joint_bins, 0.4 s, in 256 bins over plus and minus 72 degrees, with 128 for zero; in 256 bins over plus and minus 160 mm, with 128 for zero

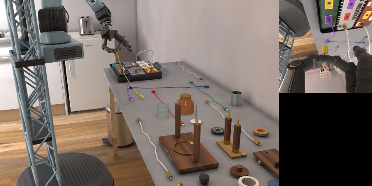R joints -74 39 -41 128 -10 45 63, 449 147 202, 1 -62 -78, 94 -27 22, 0, tips 0 -11 159, 30 95 176, 0 7 162, -30 94 176. Torso joints 568. Base. Camera -250 -1659 599, 40 85 -33, 90 -44 -3

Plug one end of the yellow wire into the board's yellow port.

128 138 140 117 124 127 116 0 128 128 128 128 128 128 128 126 127 128 128 128 128 128 128 128
